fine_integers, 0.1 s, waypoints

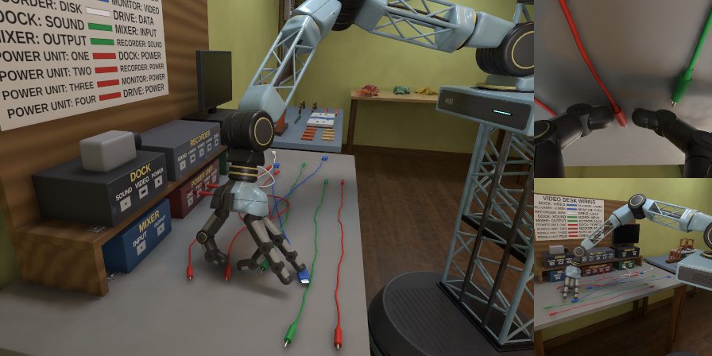R 839 314 12, 14 34 -93, -90 43 2, 20, tips 0 -23 158, 30 132 149, 0 20 160, -30 120 161. Camera 847 884 421, -12 -93 -35, -99 12 2
83918,31357,1220,-15054,23818,3115,1965,0,-2260,15812,3034,13229,14917,0,2035,16001,-3034,12021,16102

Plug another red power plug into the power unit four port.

83924,31351,1045,-14984,23727,2813,1970,0,-2300,15769,3034,12692,15459,0,2064,16025,-3034,12388,15750
